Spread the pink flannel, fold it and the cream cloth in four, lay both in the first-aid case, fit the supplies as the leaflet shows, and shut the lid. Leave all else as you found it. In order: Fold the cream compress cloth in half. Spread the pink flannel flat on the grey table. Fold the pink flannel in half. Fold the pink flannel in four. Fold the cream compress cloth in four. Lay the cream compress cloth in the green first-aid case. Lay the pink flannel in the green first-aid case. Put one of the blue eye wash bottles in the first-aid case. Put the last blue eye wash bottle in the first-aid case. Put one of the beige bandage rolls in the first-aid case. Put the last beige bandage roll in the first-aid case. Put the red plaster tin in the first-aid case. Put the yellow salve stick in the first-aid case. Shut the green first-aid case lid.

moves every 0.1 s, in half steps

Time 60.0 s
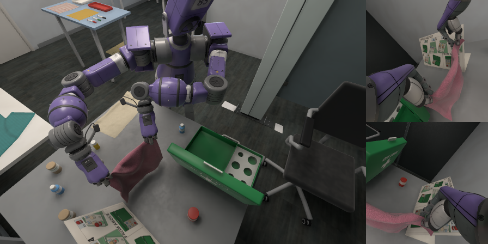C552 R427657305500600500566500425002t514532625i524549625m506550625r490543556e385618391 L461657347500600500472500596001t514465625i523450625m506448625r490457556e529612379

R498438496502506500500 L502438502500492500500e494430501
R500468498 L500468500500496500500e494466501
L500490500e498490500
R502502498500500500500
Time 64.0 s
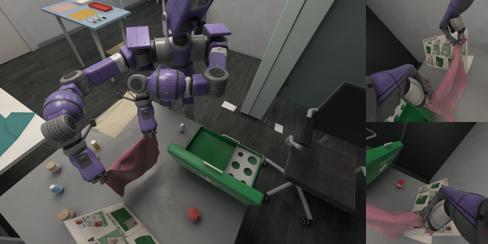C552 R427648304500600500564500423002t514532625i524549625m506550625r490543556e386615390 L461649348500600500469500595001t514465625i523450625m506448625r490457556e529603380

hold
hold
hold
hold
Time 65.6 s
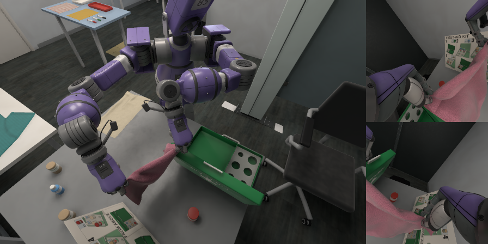C552 R451636292500600500561500421002t513532625i524549625m506550625r490543556e403611374 L495636325500600500454500589001t513465625i523450625m506448625r490457556e551594380

R527486487 L537486475498494498500e517494504
R515494492 L521492487e508500501
Le504498501
L500500500500500500500
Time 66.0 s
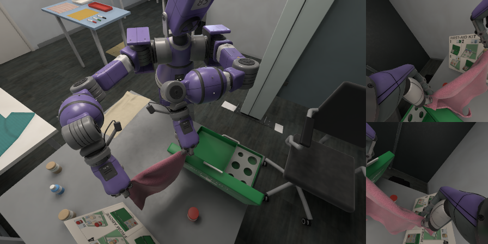C552 R454635291500600500561500421002t513532625i524549625m506550625r490543556e407609372 L499635323500600499452501588001t513465625i523450625m506448625r490457556e554593381

L498500500
hold
hold
hold
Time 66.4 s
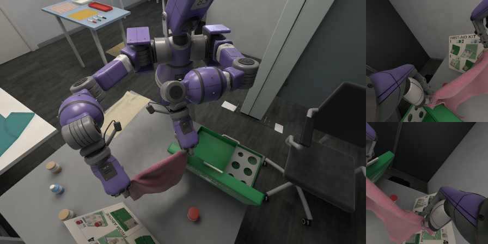C552 R453635291500600500561500421002t513532625i524549625m506550625r490543556e406609372 L499635323500600500452500588001t513465625i523450625m506448625r490457556e554593381

hold
B500501497
B499504488
B499508477
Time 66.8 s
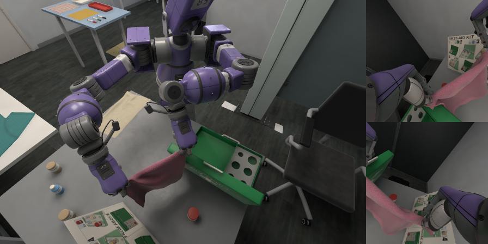C552 R450635292500600500559500419002t513532625i524549625m506550625r490543556e406609373 L497635323500600500454500589001t513465625i523450625m506448625r490457556e553593380

R500498502 B498512466
Rt503520494 B498516457
B498519449
B497522440
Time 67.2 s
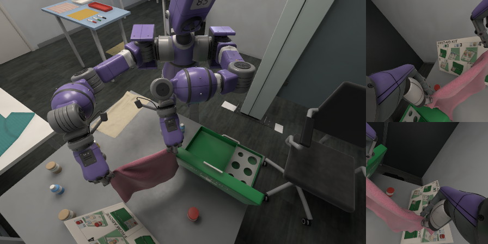C552 R435635301500600500548500412002t513533625i524549625m506550626r490543556e402609386 L485635326500600500466500594001t514465625i523450625m506448625r490457556e549593375

Rt504520493m499491495 B497524433
Ri497489496 B497526426
B497527424
Ri496490496m500490495 B497528422
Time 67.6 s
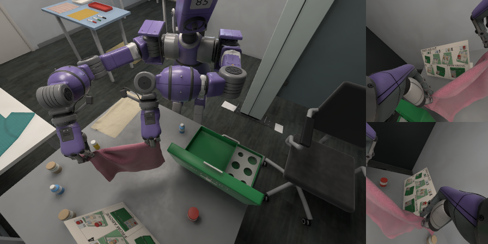C552 R414635318500600500530500405001t513532625i526548625m505550626r490543556e398609410 L468635332500600500485500599001t514465625i523450625m506448625r490457556e539593368

B498529420
B498529419
B497528422
B497527426
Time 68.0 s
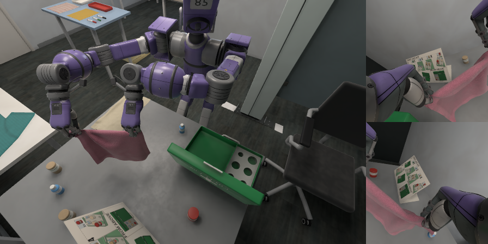C552 R392635346500600500504500400002t511532624i524548625m504550626r490543556e400609436 L448635346500600500512500599001t514465625i523450625m506449625r490457556e527593362

B497524432
B498522437
B498520443
B498517452
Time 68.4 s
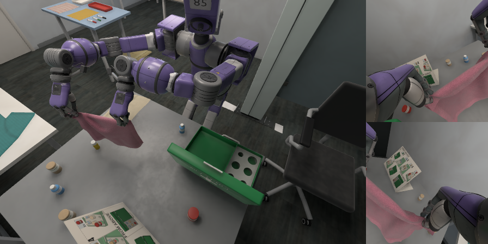C552 R382635366500600500487500401001t511532624i524548625m504550626r490543556e406609457 L437635356500600500528500596001t515465625i523450625m506449625r490457556e517593359

B498513462
B498510473
R498500500502502500500 B499507482
hold
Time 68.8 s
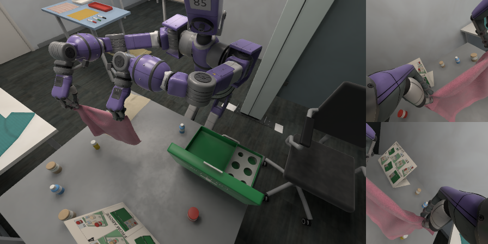C552 R378635378500600500477500403001t511533624i524548625m504550626r490543556e411609465 L432635363500600500537500593001t515465625i523450625m506449625r490457556e512593358

R500500498500500500500
R498502500
hold
hold
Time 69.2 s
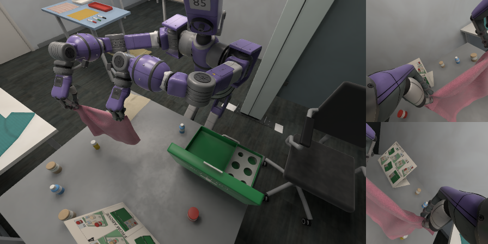C552 R378635378500600500478500403001t511533624i524548625m504550626r490543556e410609465 L432635363500600500536500593001t515465625i523450625m506449625r490457556e512593358

hold
hold
hold
R502506486 L501508478500498500500
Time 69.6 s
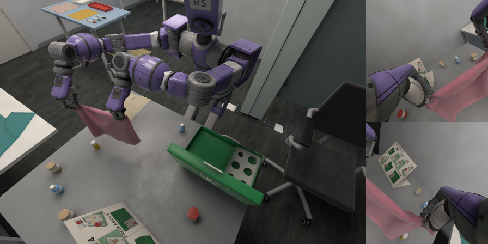C552 R378635377500600500478500403001t511533624i524548625m504550626r490543556e411609465 L432635363500600500536500593001t515465625i523450625m506449625r490457556e512593358

R506514469500502500500 L502514451500494500500
R510524454 L503522427500492500500
R513528444500504500500 L503528411500492500500
R515530442 L502530407500490500500
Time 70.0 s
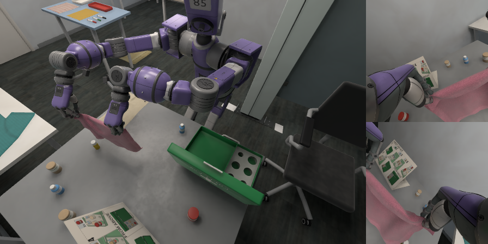C552 R381640367500600500476500403001t511533624i524548625m504550626r490543556e412610458 L433640346500600500531500595001t515465625i523450625m506449625r490457556e514596355

R515530442500504500500 L500528407500490500500
R515530440500504500500 L500530403500490500500e504512498
R517532443500504502500 L503534409498490500500e500518498
R521548457498504502500 L507548429498490502500e501526496
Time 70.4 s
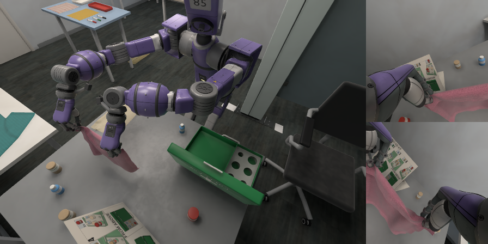C552 R384647355500600501473501404001t511533624i524548625m504550626r490543556e417612446 L433647327500600500523500597001t514465625i523450625m506449625r490457556e515600355

R524568481 L513568458500494502500
R528574513 L522574497498496500500
R531584540502500500500 L531584534500498500500
R535578556505500495500e482536567 L533578556504500498500
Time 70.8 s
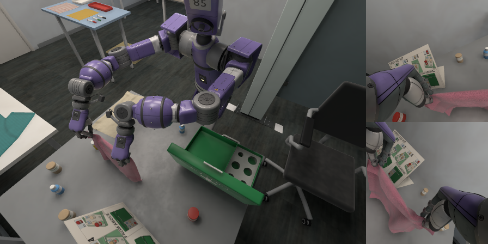C552 R390662357500600500472500404001t511533624i524548625m504550626r490543556e416621451 L437662327500600500521500598001t514465625i523450625m506449625r490457556e519608351

R538572562507500493500 L538572562509500495500
R541570565511500493500 L540568563511500493500e521526489
R541566565511500493500 L543566565511500493500e519524492
R541566567511500493500 L543566567511500493500e516530496
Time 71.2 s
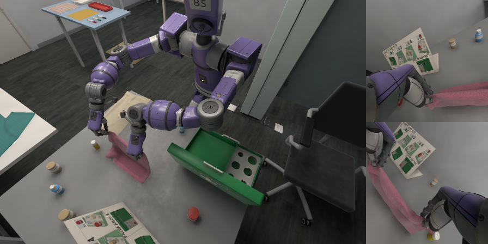C552 R400679373505600508472509404001t511532624i524548625m504550626r490543556e413627465 L447679342505600508521491597001t514465625i523450625m506449625r490457556e523615349

R541566567511500493500 L543566567511500493500e514534498
R543566567511500493500m501491495 L543568567511500493500e510536501
R541566565511500493500 L541566565511500493500
R543566567511500493500 L543566567511500493500
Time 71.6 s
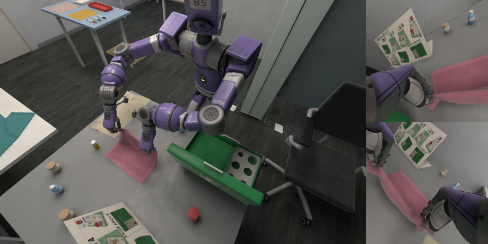C552 R409693387510598516473518405001t511532625i524548625m506550625r490543556e413631476 L456693357510598516520483596001t514465625i523451625m506449625r490457556e526623349

R543566565511500493500 L543566565511500493500
R543568567511500493500 L543568567511500493500e505538507
R541566565511500493500 L541566565511500493500
R533564556 L533564554
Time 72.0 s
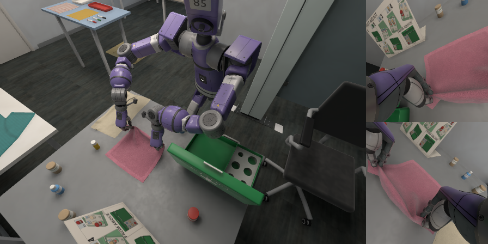C552 R418707402515596523474526407001t511532625i524548625m506550625r490543556e415635485 L466707371515596523519474595000t514465625i523451625m506449625r490457556e528632350

R525560539500500500500 L523560537
R512558517493500505500 L512556519493500505500
R498550498485500510500 L500548500483500510500
R496536497477500513500 L498536496477500513500
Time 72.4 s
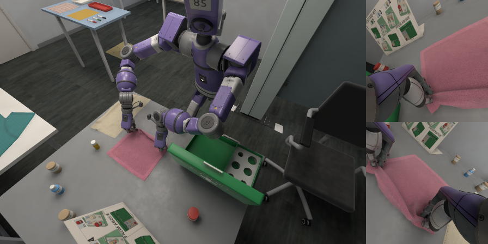C552 R420719404510598516473518405001t511532625i524548625m506550625r490543556e417640489 L467719374510598515520483597000t514465625i523451625m506449625r490457556e528639354

R500522500476500515500e510508529 L500522498476500515500e493514511
R502512502478500515500 L500512502478500515500e493508509
R502510500481500512500 L500512500481500512500
R500510500489500505500
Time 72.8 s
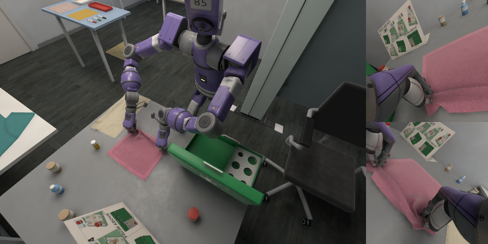C552 R420721404500600500472500404001t511532624i524548625m506550625r490543556e419642495 L467720374500600501521499598000t514465625i523450625m506449625r490457556e526642356

hold
L502510498500500500500
hold
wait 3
Rt505518494i498493497m500494496r500500501 Lt503483494i499507497m500505496r500500501
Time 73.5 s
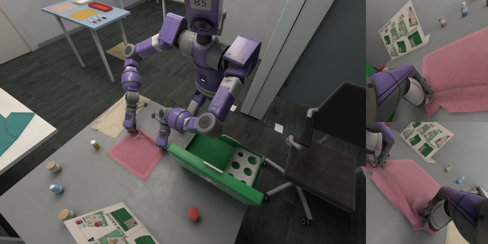C552 R420721404500600499472499404001t512532624i524548625m506550625r490543556e419642495 L467720374499600500521500598000t514465625i523450625m506449625r490457556e527642356

Rt504507498i500505501m501505499r500499504 Lt502496498i501495501m500494499r500501504
Rt504495500i501517502m500516500r500497507 Lt501510500i501481501m500484500r500501505
Rt503490500i501521502m500516500r500499506 Lt501516500i500480501m500483500r500503507
Rt502487500i500522498m499518500r500499506 Lt501519500i499481499m500482500r500502507
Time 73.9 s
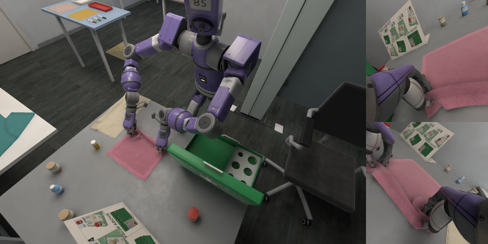C552 R419721404500600499472500404014t514531624i524558627m506562625r490541562e419642495 L467721374499600500521500598017t515470624i524439626m506436625r490459561e527642356

Rt502487500i499518497m500512500r500500505 L500504498t501516500i499481498m500487500r500501505
Rt501491500i499515497m500509500r500499503 Lt500511499i499485498m500490500
Ri499509498 L500502498t500507500i499489499m500494501
R500502502t500501500i500506500 L502502500t500504500
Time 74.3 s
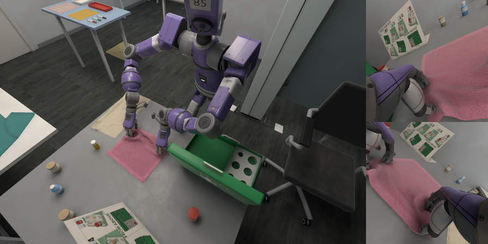C552 R420721404500600499472499404042t516519624i523579623m506574624r490540566e420642495 L467721374499600500521500598050t515486624i523420624m506423625r490460566e527642356

R501502506t500510500i500497502m500498500r500500499 L506502501t500492500i500500501m500500501
R501504510t500517498i500492502m500494499r500500497 L508502503t501483499i501507501m500505499r500500497
R501504510t501520496i500489500m500491498 L509502505t501477497i500511500m500509498
R501502510r500500497 L509504505500500498500r500500497
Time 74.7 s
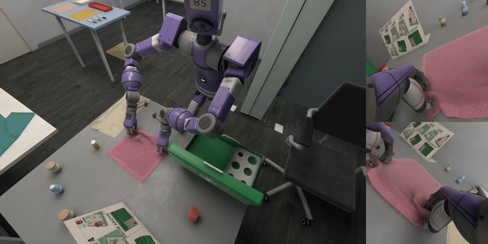C552 R420721405500600499472499404018t516536621i523571624m506568623r490540563e420642497 L468721375499600500521500598026t516469622i523427624m506428624r490460563e527643356

R499502510t500506499i500495500m500496500r500500497 L509502505t501489498i500506500m500506500r500500497
R500502512t499498501i500499500m500499501 L511502507t500498500
R502502516t499495502m500500501r500500497 L515502508t499503502m500501501r500500497
R503502520t499495502m500500501r500501497 L515502510t499505502m500501501r500499497
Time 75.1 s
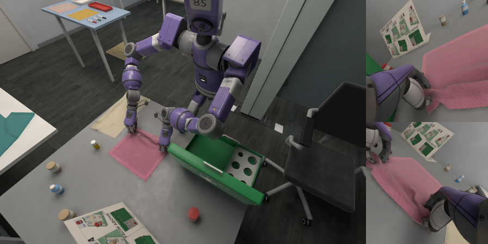C552 R420721408500600499472500404016t516537622i523569624m506566624r490540560e420641499 L470721376500600500521500598018t516464622i523430625m506432624r490460561e528643356

R503502520t499495502i500500501m500501501r500501498 L518502512
R503502520i500501501r500501500 L517502510t499503501r500499499
R503502520t499496501r500500502 L517502510t499503501r500500501
R501502520i500499500r500500503 L517500510i500499501r500500503
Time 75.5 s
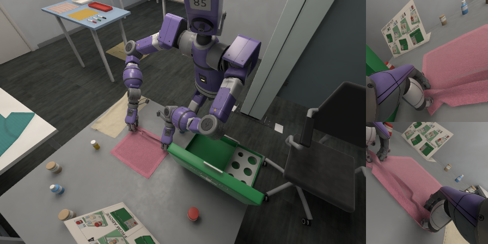C552 R421721412500600499472499404022t516533623i523571625m506567625r490541560e420639502 L474721378500600500521500598022t516469624i523431625m506432625r490459559e530644356

R501500520r500500503 L519498510r500500503e504496498
R500484518i500499500r500500503 L515484506t500502500r500500503e503490494
R500462512 L509462505r500501503e502482488
R501448506t500499500r500499502 L504448503e500476486
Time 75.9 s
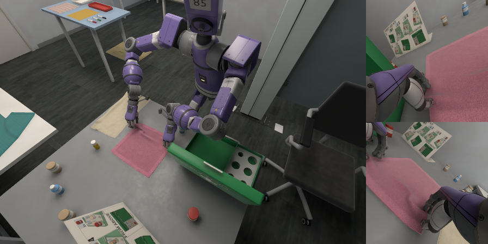C552 R421716415500600500472500404023t515531624i523570625m506567625r490541563e420636506 L477716380500600500521500598024t515471624i523430625m506433625r490459563e530642354

R501446504t500493500i500499500m500502500r500499503 L504446501t500506501m500497501r500501504e500474486
R501460504t500492500i500501500m500504500 L502460502t500510501i500496500m500493501
R500482502 L500482502m500494500r500500502
R500496500 L500496500t500505500
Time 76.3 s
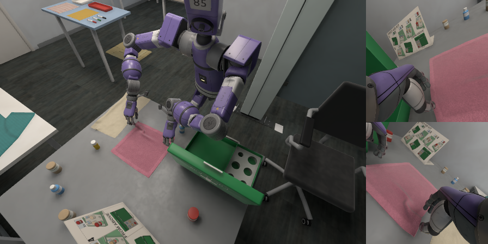C552 R421709416500600500472500404033t515523624i523571625m506571625r490540566e419631508 L477709380500600500521500598038t515479625i523427626m506427625r490460566e531639352

hold
hold
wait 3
R504512499t500504500i500495500m500496500
R510522501
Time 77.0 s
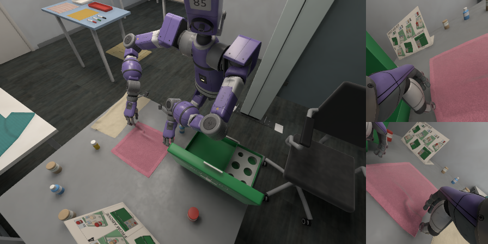C552 R422711416500600500472500404030t515524624i523569625m506570625r490540566e419632508 L477709380500600500521500598039t515480625i523426626m506426625r490460566e531639352

R512528502m500496500
R512528502t500503500i500495500m500496500
R510528503i500495500m500496500
R508526503t500502500i500495500m500496500
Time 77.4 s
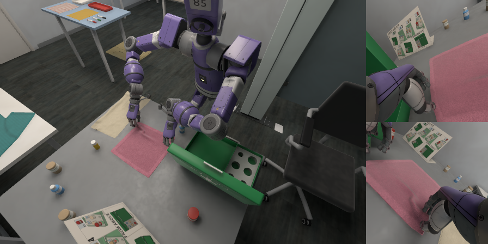C552 R424717417500600500472500404021t515528624i523563625m506565625r490540566e420635507 L477709380500600500521500598039t515480625i523426626m506426625r490460566e531639352

R508524501t500503501i500495500m500496501
R506522501i500495500m500496500
R502520502t500503500i500495500m500495500
R500518502t500505500m500495500
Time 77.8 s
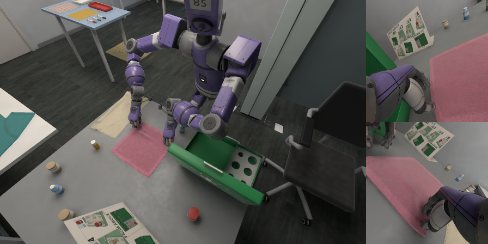C552 R425721417500600500472500404013t515531624i523557626m506559625r490540566e421638507 L477709380500600500521500598039t515480625i523426626m506426625r490460566e531639352

Rt500505500
Rt500505500
Rt500504499i500498500m500499500
Rt501510497i499494499m500496499r500500499
Rt501516495i499491497m500493497r500500497
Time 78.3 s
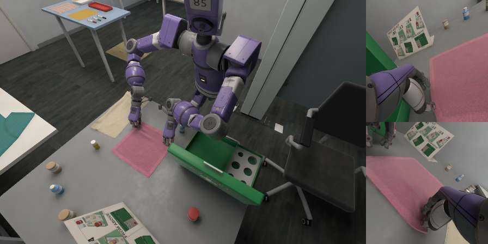C552 R425721417500600499472499404008t515533625i524556626m506557625r490540566e421638506 L477709380500600500521500598039t515480625i523426626m506426625r490460566e531639352

Rt501513496
R500506500t500508497i499496498r500500497
Rt499502499i500499500m500499500r500500497
Rt499500500m500501501
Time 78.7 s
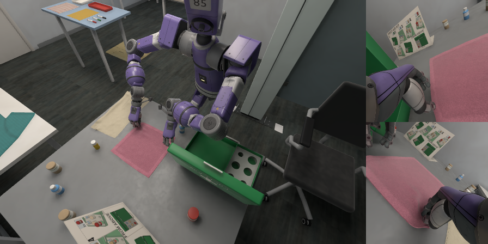C552 R425722417500600500472500404000t515542622i523551624m506551623r490540562e422639506 L477709380500600500521500598039t515480625i523426626m506426625r490460566e531639352

Rt500499500i500500501r500501497
Rm500502501
R501504504t500498501i500501500r500501499
R500504516t500498501i501502500r500501501
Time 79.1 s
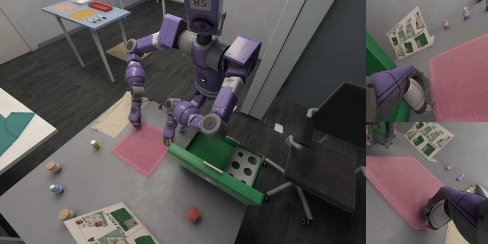C552 R425721417500600499472500404000t515540622i523550625m506552623r490541559e422639506 L477709380500600500521500598039t515480625i523426626m506426625r490460566e531639352

R502504528t500497501m500502501r500500502
R501504536r500500503
R501504536m500501501
R500504534t500499501
